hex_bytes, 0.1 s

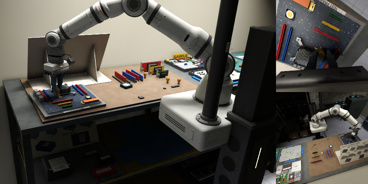R -337 495 1162, -2 100 -2, -44 -3 -90, 26. Base. Camera 1430, 2 39 92, 100 -6 0

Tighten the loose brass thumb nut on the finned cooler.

800800800800800800E09800800800
